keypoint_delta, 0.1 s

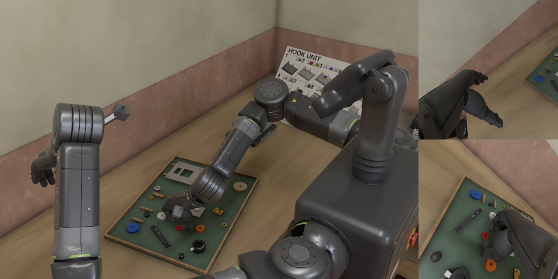R -96 828 808, 0 100 0, -77 0 63, 14, tips 17 26 106, 17 68 108, 6 44 75, -10 41 66, -21 39 59. L -285 520 616, 0 100 0, 78 0 -63, 96, tips 15 12 123, 21 -106 124, 4 -106 125, -13 -107 122, -28 -104 102. Base. Camera 845, -1 55 84, 100 1 0

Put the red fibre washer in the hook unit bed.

R500506500504499496497499502t501500500i500500500m500501500r500499501l500500500 L500500500500500500500500500 B500500500
